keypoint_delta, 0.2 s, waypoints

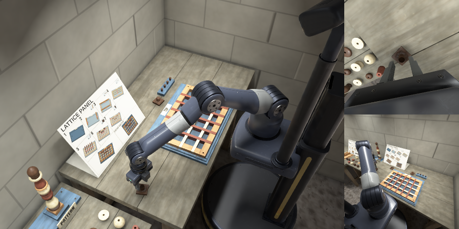R -139 1165 675, 0 100 0, 61 0 79, 40. Base. Camera 1227, 0 73 68, 100 1 0

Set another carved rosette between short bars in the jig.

R500513499
